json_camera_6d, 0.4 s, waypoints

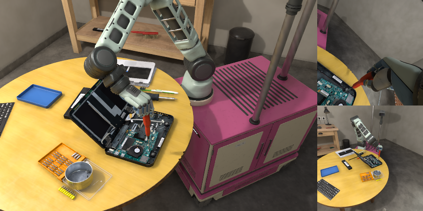R -46 34 848, 13 81 57, 91 13 -39, 3, tips 14 33 104, 16 62 108, 5 34 54, -8 32 49, -18 32 45. Camera 1523, 0 -75 -66
{"arm": {"position": [-0.046, 0.034, 0.848], "rotation": [0.386, -0.569, 0.726, 0.914, 0.128, -0.386], "gripper": 0.003, "thumb": [0.014, 0.033, 0.104], "index": [0.016, 0.062, 0.108], "middle": [0.005, 0.034, 0.054], "ring": [-0.008, 0.032, 0.049], "little": [-0.018, 0.032, 0.045]}}

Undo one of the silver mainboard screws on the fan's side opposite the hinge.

{"arm": {"position": [-0.045, 0.026, 0.841], "rotation": [0.392, -0.569, 0.723, 0.911, 0.133, -0.390], "gripper": 0.000, "thumb": [0.015, 0.045, 0.099], "index": [0.016, 0.048, 0.105], "middle": [0.005, 0.034, 0.054], "ring": [-0.008, 0.032, 0.050], "little": [-0.017, 0.032, 0.045]}}
